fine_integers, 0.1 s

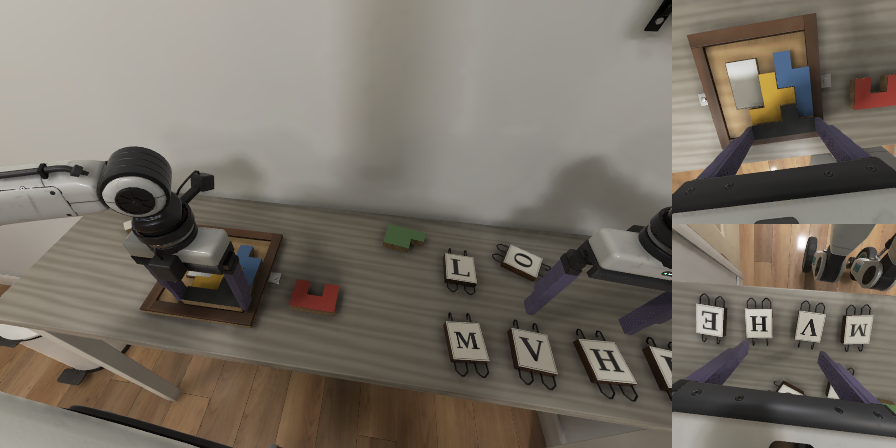R 427 -308 833, 0 0 -100, 0 100 0, 128. L 340 288 797, 0 0 -100, 8 -100 0, 110. Base. Camera 147 18 1260, 66 15 -74, 23 -97 0
42689,-30777,83343,-5,-31415,-3,12800,33987,28781,79691,31384,1310,-44,10999,0,0,0

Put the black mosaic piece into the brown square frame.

42684,-30781,83341,-7,-31415,-3,12800,33985,28781,79191,31383,1314,-18,9800,-24,-1,1
